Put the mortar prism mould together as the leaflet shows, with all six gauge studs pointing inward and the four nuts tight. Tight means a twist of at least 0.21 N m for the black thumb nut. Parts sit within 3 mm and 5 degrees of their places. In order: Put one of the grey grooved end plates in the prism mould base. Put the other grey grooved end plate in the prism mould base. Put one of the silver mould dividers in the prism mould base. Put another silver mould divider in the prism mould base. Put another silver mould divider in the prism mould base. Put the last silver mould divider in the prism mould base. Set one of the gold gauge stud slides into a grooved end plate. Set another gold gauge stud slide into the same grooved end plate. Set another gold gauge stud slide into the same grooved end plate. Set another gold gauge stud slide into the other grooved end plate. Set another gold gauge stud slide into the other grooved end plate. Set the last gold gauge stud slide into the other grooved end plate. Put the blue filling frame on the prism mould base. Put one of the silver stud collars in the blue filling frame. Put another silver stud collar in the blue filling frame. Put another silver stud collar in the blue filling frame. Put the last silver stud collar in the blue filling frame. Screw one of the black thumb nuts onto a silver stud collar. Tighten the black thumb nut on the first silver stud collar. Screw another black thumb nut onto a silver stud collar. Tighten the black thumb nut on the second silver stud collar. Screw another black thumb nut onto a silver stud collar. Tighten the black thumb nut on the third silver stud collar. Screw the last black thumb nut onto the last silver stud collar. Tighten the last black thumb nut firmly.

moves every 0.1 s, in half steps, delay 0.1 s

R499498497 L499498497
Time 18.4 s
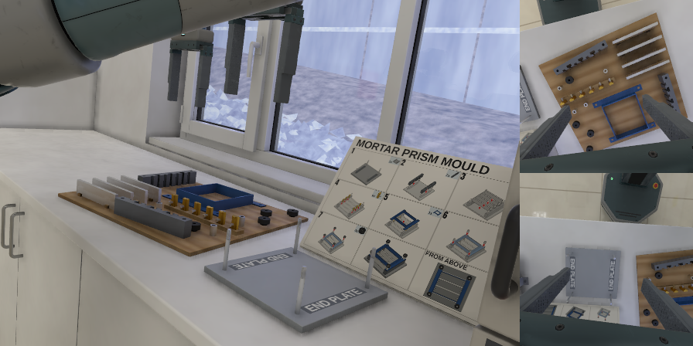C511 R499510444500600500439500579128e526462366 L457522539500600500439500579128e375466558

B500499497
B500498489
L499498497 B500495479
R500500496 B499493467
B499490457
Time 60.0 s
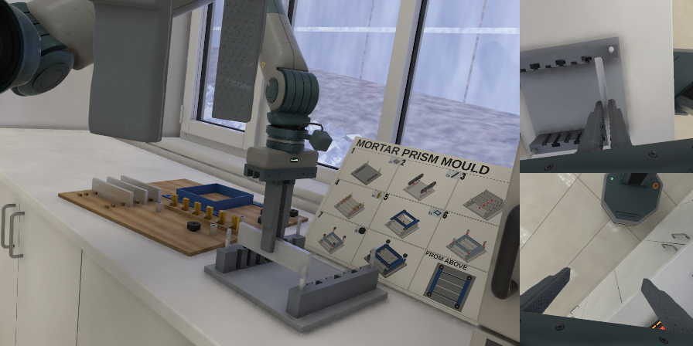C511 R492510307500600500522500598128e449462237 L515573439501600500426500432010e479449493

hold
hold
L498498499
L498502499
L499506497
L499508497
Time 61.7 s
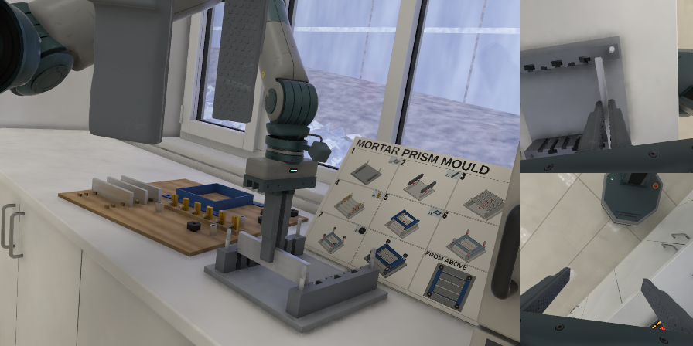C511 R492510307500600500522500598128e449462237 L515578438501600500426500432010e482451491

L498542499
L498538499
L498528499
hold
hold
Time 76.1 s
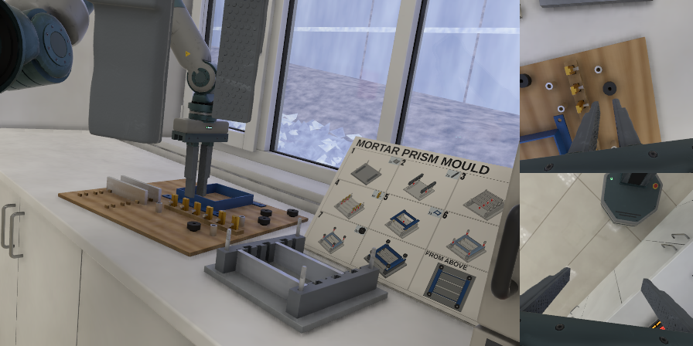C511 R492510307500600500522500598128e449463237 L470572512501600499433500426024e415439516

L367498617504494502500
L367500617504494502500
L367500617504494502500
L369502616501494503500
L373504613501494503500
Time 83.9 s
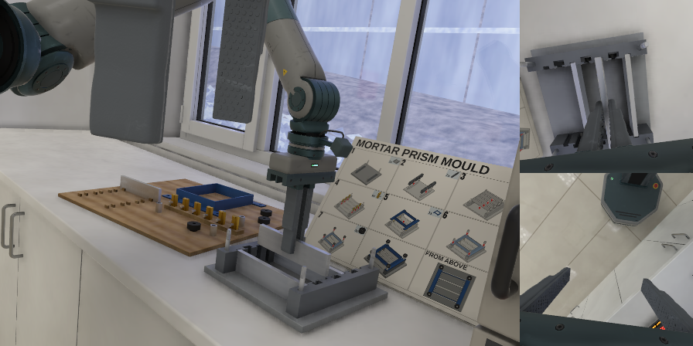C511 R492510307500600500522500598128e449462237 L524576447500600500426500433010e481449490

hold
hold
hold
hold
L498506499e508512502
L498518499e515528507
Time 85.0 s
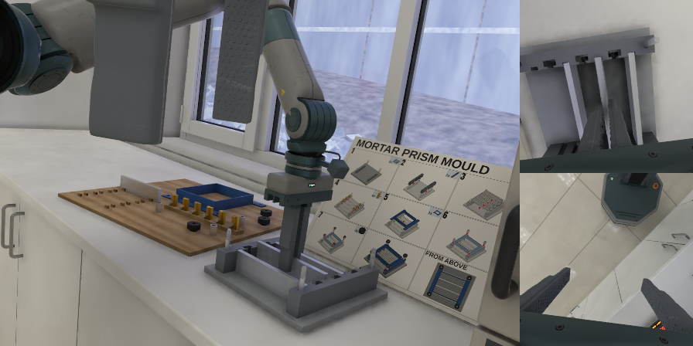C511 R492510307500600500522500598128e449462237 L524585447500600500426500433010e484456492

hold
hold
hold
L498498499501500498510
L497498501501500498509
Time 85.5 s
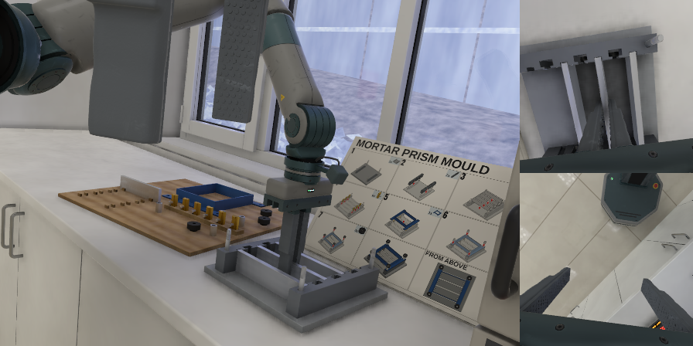C511 R492510307500600500522500598128e449462237 L524586447500600500426500433015e486457492

L496496500
L496482500
L495464502
L484442517
L467430538500498500500
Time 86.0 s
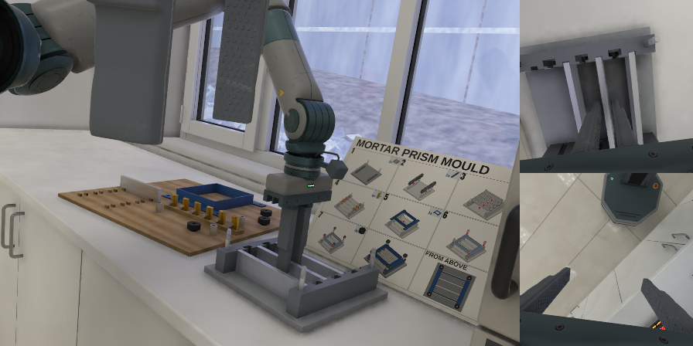C511 R492510307500600500522500598128e449462237 L524583447501600500426501433019e484456492

L439436571
L414452599500496500505
L402470616501496503500
L399482618501494503500e373494580
L402490618e381478553
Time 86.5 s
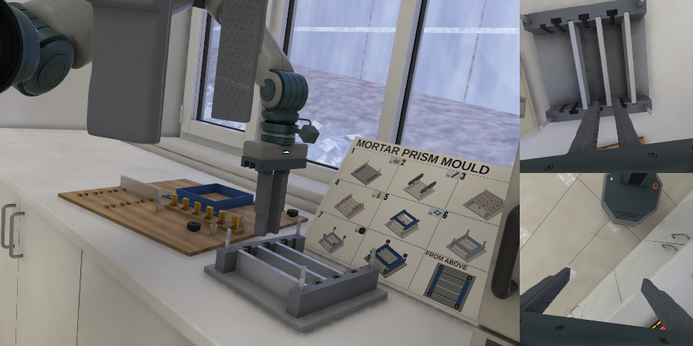C511 R492510307500600500522500598128e449462237 L511573463501600500428501431024e464453508

L402492618502494501500e382464536
L397492622e378460525
L393492627502494501500e378458516
L388494633504494502500e380456506
L386496637504494502500e385458500
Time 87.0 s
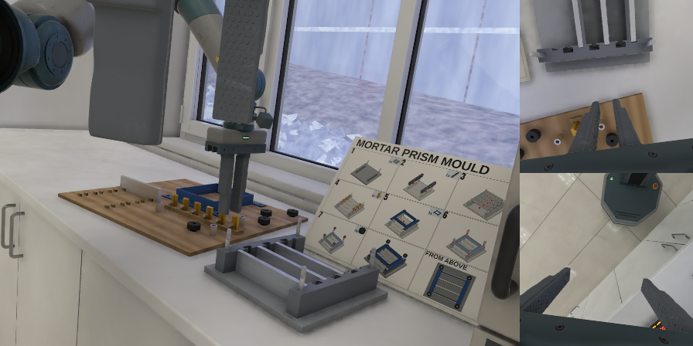C511 R492510307500600500522500598128e449463237 L492572487501600499430500429024e438447517

L386496637504494502500e390464495
L388496638502494501500e392472494
L388496638502494501500
L388496638502494501500
L386498637502494501500
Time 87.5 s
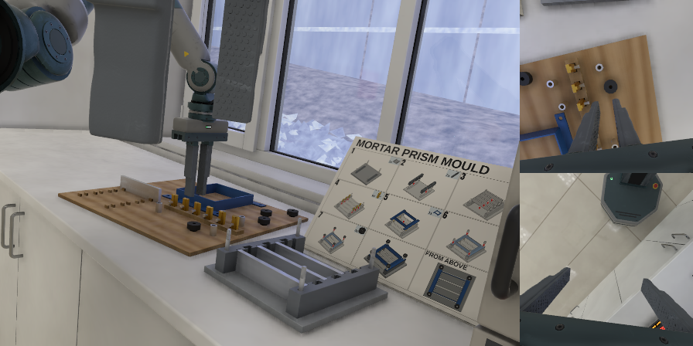C511 R492510307500600500522500598128e449463237 L470572514501600499433500426024e414441517

L386498637502494501500
L386498637502494501500
L386500637504494502500
L387502635503494503500
L390504634503494503500
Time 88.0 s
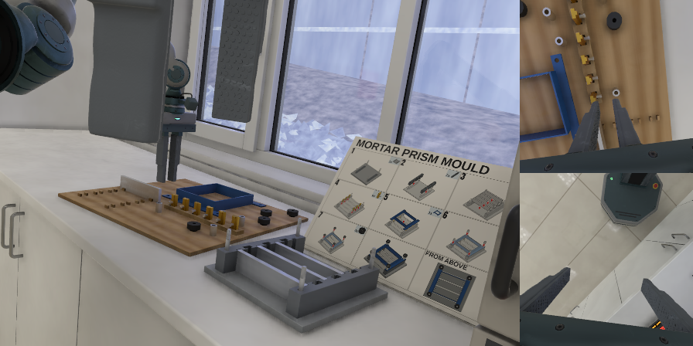C511 R492510307500600500522500598128e449463237 L448572541501600499436501423024e394444518

L396506626501494503500
L407510611
L427514585502496501500
L452520557
L472520531
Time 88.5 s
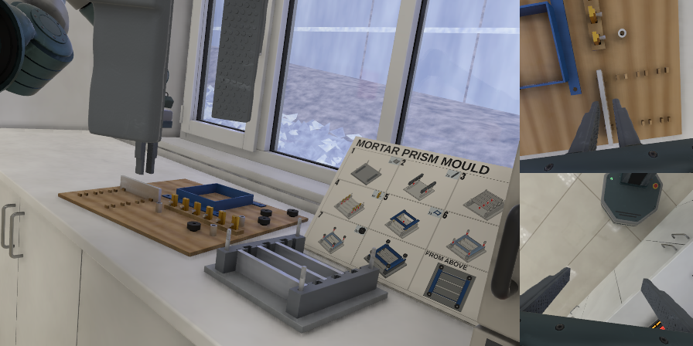C511 R492510308500600500522500598128e449463237 L430575563501600499438500421024e381452519

hold
hold
hold
hold
hold
L496510498
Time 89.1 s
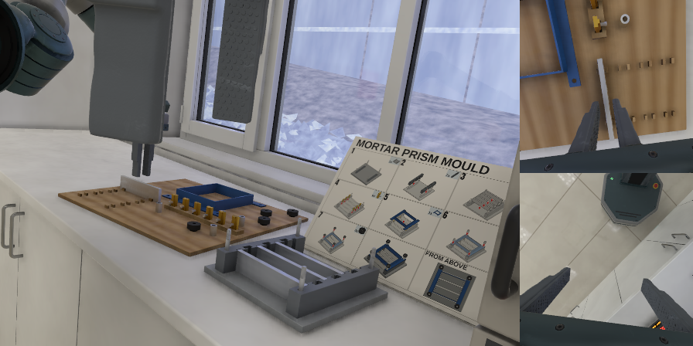C511 R492510307500600500522500598128e449463237 L428577566500600500439500421024e381455521

L498526499
L498542499
L497550501
L497546501
L498534499
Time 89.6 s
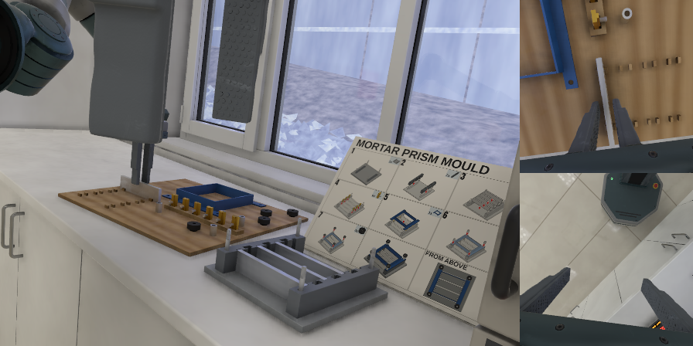C511 R492510307500600500522500598128e449463237 L428584566500600500439500421024e382458523

L498518499
hold
hold
L498498499500500500476
hold
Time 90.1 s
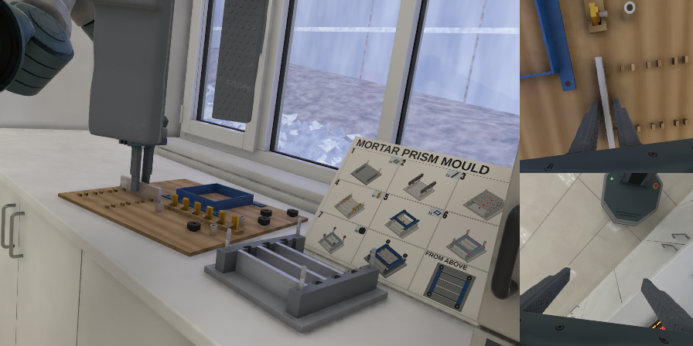C511 R492510307500600500522500598128e449463237 L428587566500600500439500421024e384460524

hold
hold
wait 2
L499480497
L500460496
L510428487501502498500
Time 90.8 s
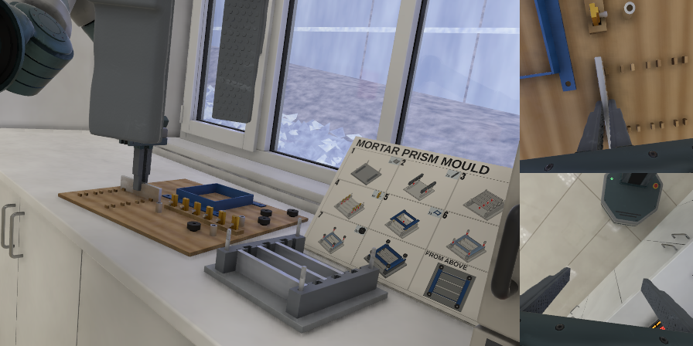C511 R492510308500600500522500598128e449463237 L428587566500600500439500421010e384460524

L525406470e487448470
L558404441501504498500e507440470
L588418415500504500500e533440476
L612440395500506500500e560446484
L624460385500506500500e577456491
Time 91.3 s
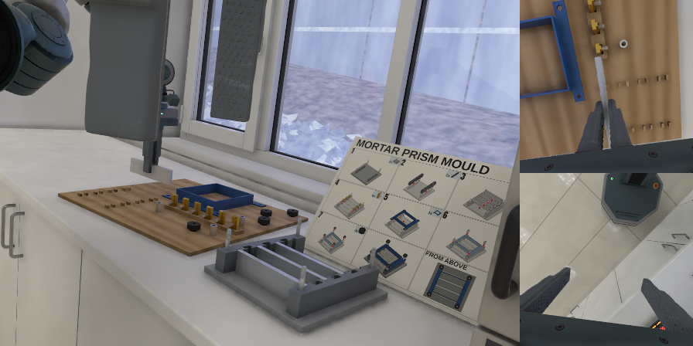C511 R492510307500600500522500598128e449463237 L438571557500600501437501422010e384450519

L628472381498506499500
L629478379498506499500
L630482377498506499500
L630486377
L630490377499506497500
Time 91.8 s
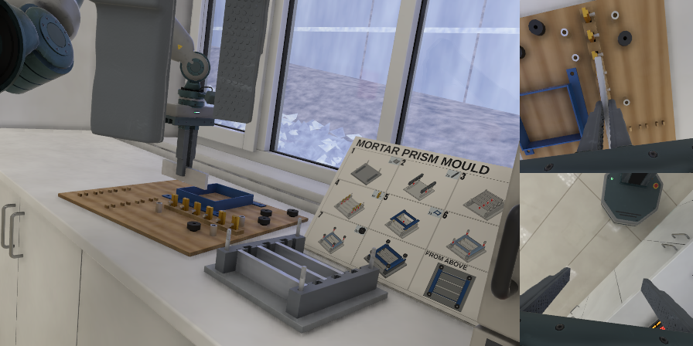C511 R492510307500600500522500598128e449463237 L464566534499600501434500425010e400442517

L631490378499506497500
L630492377499506497500
L631492378499506497500
L630494377498506499500
L629494379
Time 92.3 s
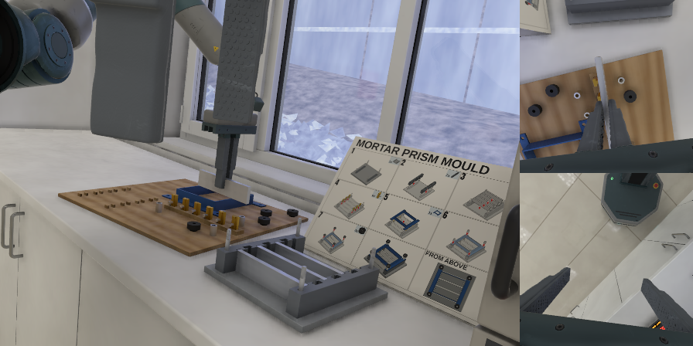C511 R492510307500600500522500598128e449462237 L490566510499600501431500428010e423443518

L625494382498504499500e625546492
L624496385499504497500e626538479
L620496388497506497500e632528462
L619496390
L622498389497506497500
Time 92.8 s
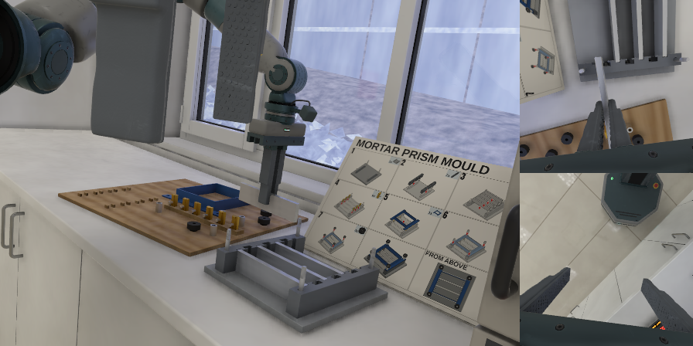C511 R492510307500600500522500598128e449463237 L515566488499600501428500430010e448451516

L624500385
L617510391499506497500
L603518402
L575528429
L541532459
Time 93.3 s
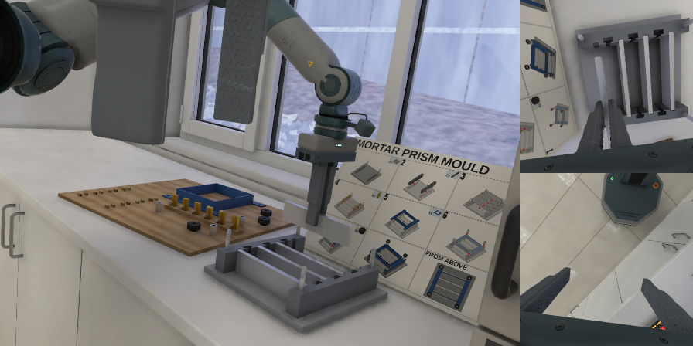C511 R492510307500600500522500598128e449462237 L538569467499600501426500432010e474452500

L516526483
hold
hold
hold
L498494499
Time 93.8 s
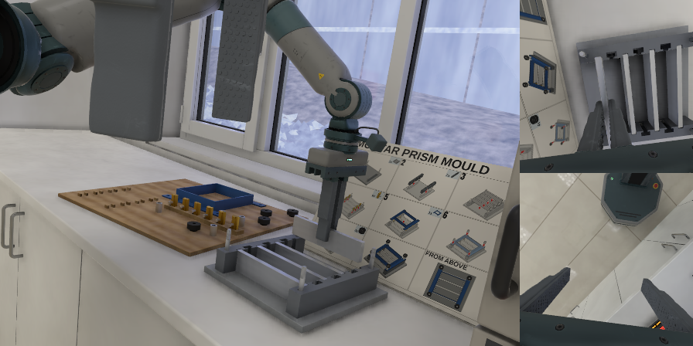C511 R492510308500600500522500598128e449462237 L542573464500600500426500433010e481455495

hold
L498496499
L497500501
L499504502
L500506500
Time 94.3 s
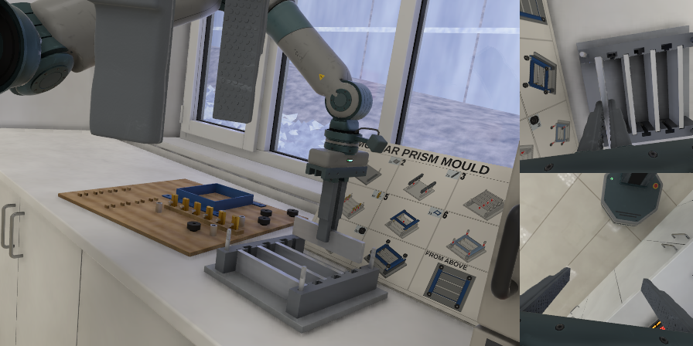C511 R492510307500600500522500598128e449462237 L542574464500600500426500433010e481455495

L498508499
L496508498
L496508498
hold
hold
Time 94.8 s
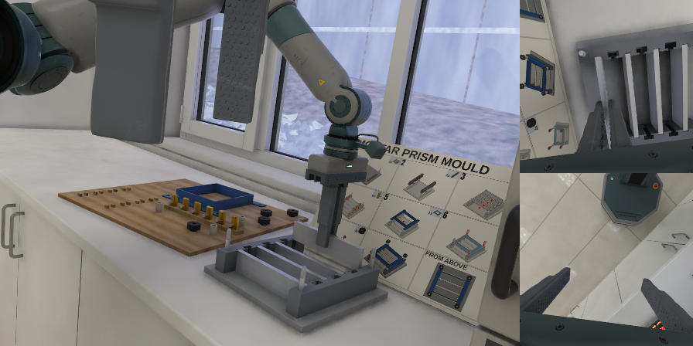C511 R492510307500600500522500598128e449462237 L543577464500600500426500433010e482456495

hold
L498496499
L496506498
L496518498
L496532498
L498540499
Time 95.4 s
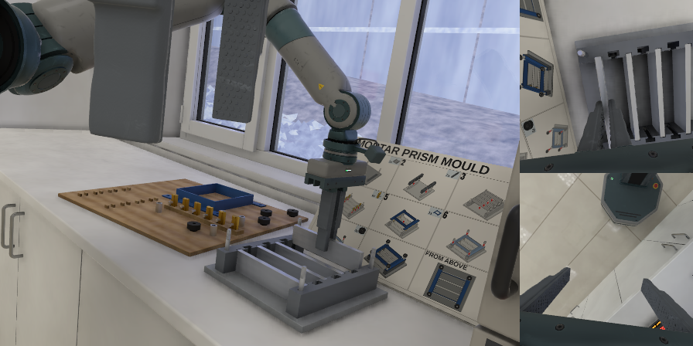C511 R492510307500600500522500598128e449462237 L543579464500600500426500433010e483457495

L498536499
L498528499
hold
hold
hold
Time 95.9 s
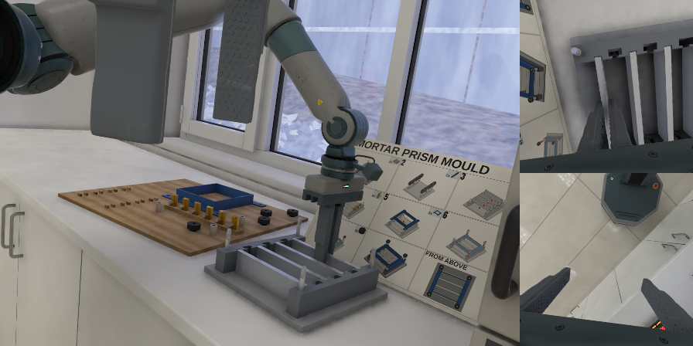C511 R492510307500600500522500598128e449462237 L543586464500600500426500432010e486461493

hold
L496498498500500500510
L496498498500500500509
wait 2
L497488501
L498470499
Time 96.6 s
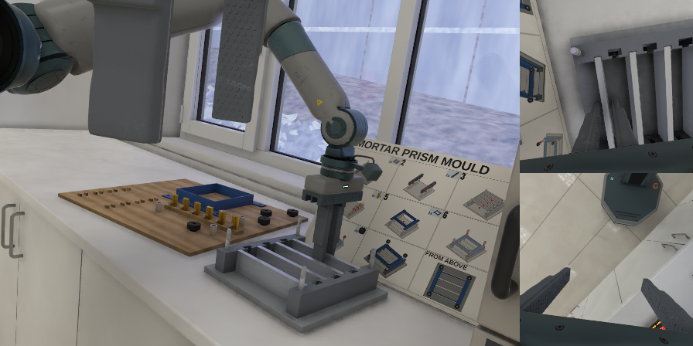C511 R492510307500600500522500598128e449462237 L543586464500600500426500432019e486461493

L494442504500506500500
L484414510500518500500
L463400533500538500500
L432402566500564500500
L410424590500582500509
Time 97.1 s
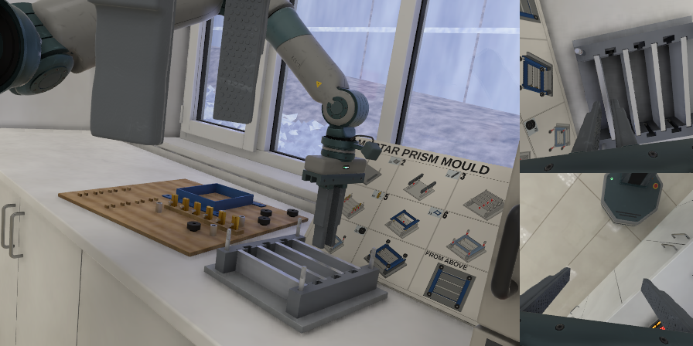C511 R492510307500600500522500598128e449462237 L541575466500600500421500439019e480456498

L398450601502586501500
L398474601502586501500e375532594
L398488601502584501500e387506562
L398496601504586502500e397470532
L392504604504588502500e405446511
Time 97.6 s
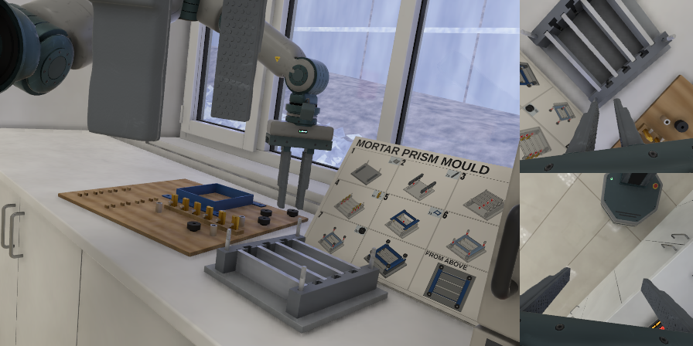C511 R492510308500600500522500598128e449462237 L523565485501600499400501490028e453460518

L386512613504590502500e402456512
L390526610503588503500e408482519
L405546597501578503500e427508524
L429558573501560503500e457522522
L457558544502536501500
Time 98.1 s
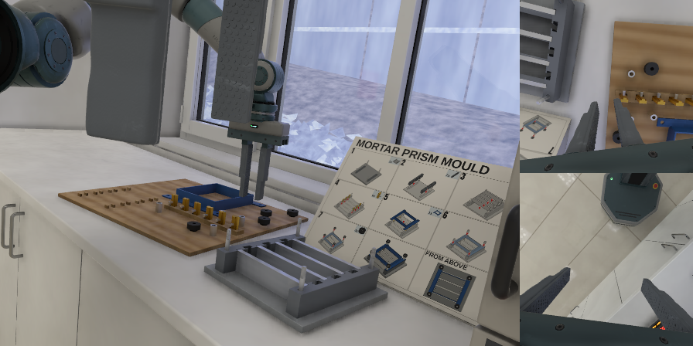C511 R492510307500600500522500598128e449463237 L503568505501600500412501548028e433454522

L477544520504518502500
hold
L493510501502502501500
hold
hold
